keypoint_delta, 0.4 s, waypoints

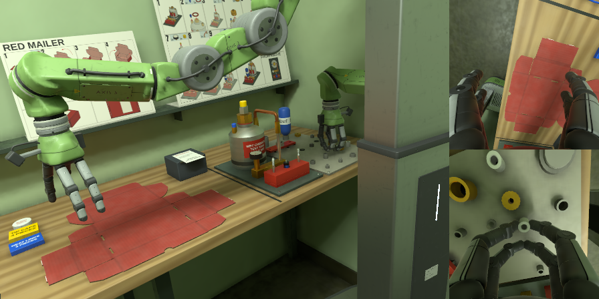R 351 430 1187, 0 100 1, 35 1 -94, 11, tips 19 -13 146, 18 14 146, -18 5 143, -18 -6 143. L -345 279 619, 0 100 0, -74 0 68, 126, tips 18 74 147, 18 -74 147, -18 -74 147, -18 74 147. Base. Camera 458, -4 31 95, 99 12 0

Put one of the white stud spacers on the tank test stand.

R444456456510501490490501508t500513494i500481492m500490495r500510496 L500500500
